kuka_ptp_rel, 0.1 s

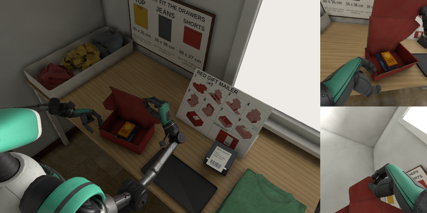R joints 40 5 0 53 134 -78 -75, 588 -86 1042, 8 99 7, 35 -9 93, 0, tips 21 42 122, 22 59 127, 5 43 120, -10 41 56, -22 42 51. L joints 34 65 -50 117 67 -39 57, 447 130 872, -15 -63 -76, -98 4 17, 43, tips 15 -18 125, 24 -76 125, 6 -76 125, -10 -41 66, -22 -39 60. Torso joints 273. Base. Camera -21 -493 1854, 57 31 -76, 49 -87 1

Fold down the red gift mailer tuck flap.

R: PTP_REL {A1 -1.28, A2 -0.03, A3 0.14, A4 0.75, A5 -0.15, A6 0.32, A7 0.18}
R: SET_thumb({thumb_x -0.8, thumb_y -0.8, thumb_z 1.7})
R: SET_middle({middle_x 0.0, middle_y -1.2, middle_z 0.5})
L: PTP_REL {A1 0.09, A2 -0.15, A3 -0.03, A4 -0.18, A5 0.08, A6 -0.09, A7 -0.11}
L: GRIP(46.4)
